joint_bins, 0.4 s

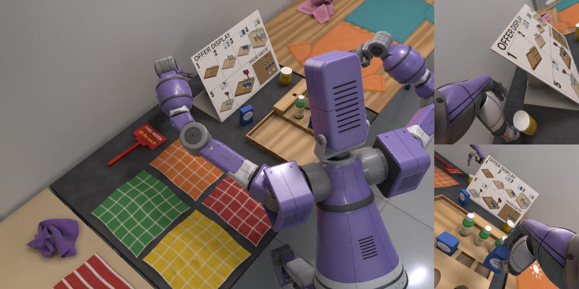R joints 125 66 -59 107 -88 83 -169, 527 -250 182, 0 0 -100, 86 51 0, 22, tips 15 27 124, 23 63 125, 6 64 125, -10 43 56. L joints 132 41 -71 44 87 -74 -18, 712 351 149, 0 0 -100, -94 33 0, 70, tips 15 -4 124, 24 -90 125, 6 -89 126, -10 -40 66. Torso joints 273. Base. Camera -501 544 1256, 62 -17 -77, -31 -95 -3

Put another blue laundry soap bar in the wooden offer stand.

113 135 125 137 121 113 128 19 128 128 128 128 128 128 128 128 128 128 128 128 128 128 128 128 128 128 128 186 128 128 128 128 128 128 128 128 128 128 128 128 128 128 128 128
